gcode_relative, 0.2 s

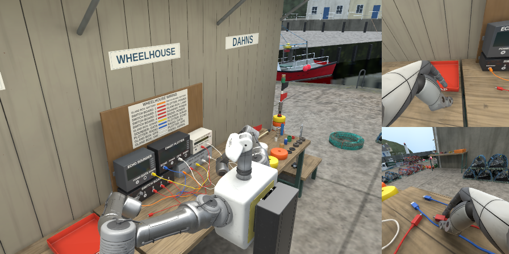R 408 -616 15, 14 -63 -77, -97 -23 0, 4, tips 16 36 134, 17 67 135, 7 47 80, -11 43 72. L 499 344 252, 17 -39 -91, -91 -41 0, 16, tips 15 -28 134, 16 -74 135, 7 -47 80, -11 -44 71. Base. Camera -441 903 1168, 61 -69 -38, -76 -65 -3

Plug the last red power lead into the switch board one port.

T1 G91 G1 X0.8 Y-1.5 Z-0.1 A0.0 B0.0 C0.0 S0.0
T1 M100 (thumb) 0.7 7.8 -2.5
T1 M100 (index) 1.0 -7.5 -2.9
T1 M100 (middle) 0.0 0.0 -1.2
T1 M100 (ring) 0.0 0.5 -1.1
T2 G91 G1 X0.5 Y-0.5 Z-0.1 A0.0 B0.0 C0.0 S15.9
